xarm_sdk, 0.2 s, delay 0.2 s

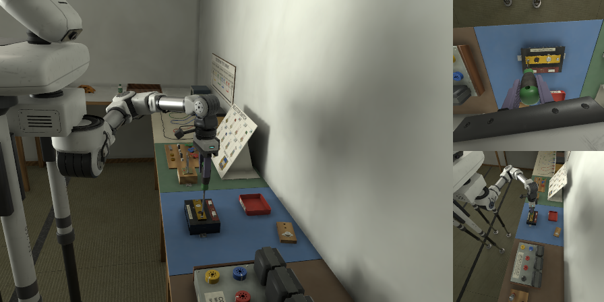R 594 109 228, 1 -1 -100, -27 96 -2, 31. Base. Camera 491 -907 709, 16 92 -37, 99 -14 7
arm.set_servo_cartesian([593.6, 109.1, 228.2, -179.1, 0.3, -164.2])
arm.set_gripper_position(241)
base.move(0.0, 0.0, 0.0)

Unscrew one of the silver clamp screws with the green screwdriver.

arm.set_servo_cartesian([593.9, 109.7, 222.9, -179.0, 0.3, -170.1])
arm.set_gripper_position(168)
